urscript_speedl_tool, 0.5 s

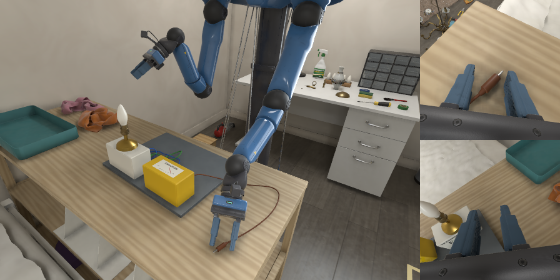R -294 263 995, -70 59 -41, -46 6 88, 31. L 45 571 441, -21 60 -77, -96 0 27, 44. Base. Camera 590, 1 49 87, 100 -2 0

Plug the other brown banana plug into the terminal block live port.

speedl(in_tool([0.000, 0.000, 0.000, 0.00, 0.00, 0.00]), a=5) # right
rq_move(172) # right
speedl(in_tool([0.000, 0.001, 0.000, 0.00, 0.00, 0.00]), a=5) # left
rq_move(245) # left
set_base([0.000, 0.000, 0.000])
